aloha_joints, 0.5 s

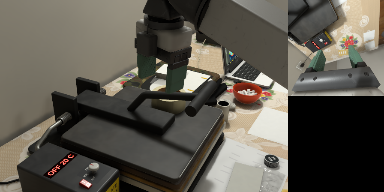R joints -82 109 358 358 0 -107 98, 104 1183 385, 0 3 -100, -27 -96 -3, 66. Camera -382 892 657, 73 49 -48, 56 -83 0
[-1.431, 1.905, 0.358, 0.358, 0.008, -1.872, 1.704, 0.70]

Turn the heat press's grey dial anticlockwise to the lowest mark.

[-1.455, 1.800, 0.385, 0.385, 0.012, -1.714, 2.097, 0.52]
